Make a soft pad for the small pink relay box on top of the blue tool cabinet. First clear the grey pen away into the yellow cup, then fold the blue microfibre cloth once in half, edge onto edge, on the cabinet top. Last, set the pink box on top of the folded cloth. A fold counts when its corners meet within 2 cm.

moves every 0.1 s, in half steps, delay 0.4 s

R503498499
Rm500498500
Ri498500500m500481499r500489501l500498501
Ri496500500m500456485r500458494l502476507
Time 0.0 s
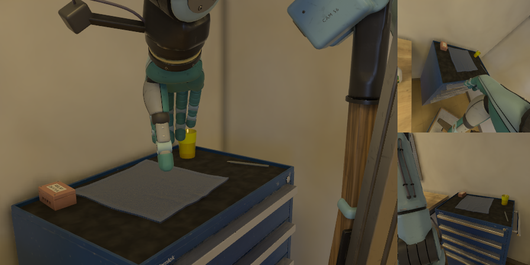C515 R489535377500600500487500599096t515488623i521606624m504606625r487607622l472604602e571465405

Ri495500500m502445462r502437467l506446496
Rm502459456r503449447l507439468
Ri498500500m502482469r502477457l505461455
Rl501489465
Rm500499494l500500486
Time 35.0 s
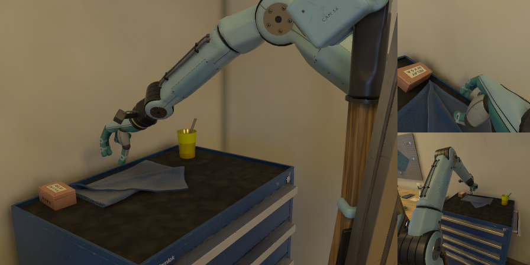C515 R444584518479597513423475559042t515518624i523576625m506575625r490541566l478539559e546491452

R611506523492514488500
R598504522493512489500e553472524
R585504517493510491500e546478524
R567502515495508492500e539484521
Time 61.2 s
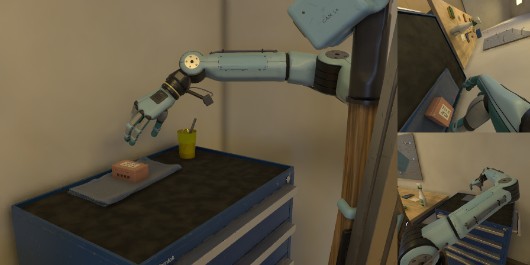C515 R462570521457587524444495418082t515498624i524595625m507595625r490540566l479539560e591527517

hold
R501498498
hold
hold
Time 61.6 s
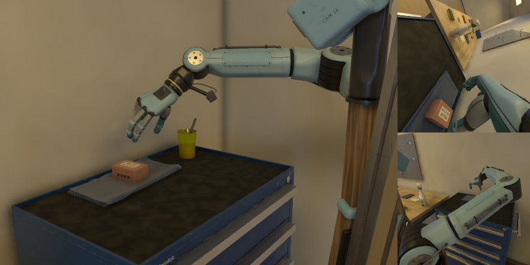C515 R464568519457587524444495418082t515498624i524595625m507595625r490540566l479539560e593525517

hold
hold
R501498498
hold
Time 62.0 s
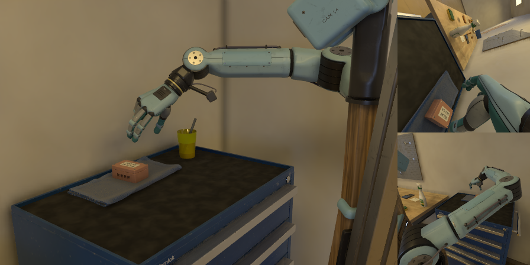C515 R464568519457587524444495417082t515498624i524595625m507595625r490540566l479539560e593525517

hold
hold
hold
hold
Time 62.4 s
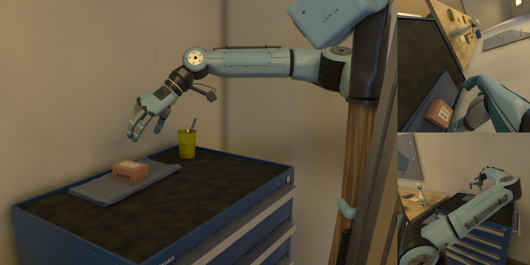C515 R464568519457587524444495417082t515498624i524595625m507595625r490540566l479539560e593525517

done
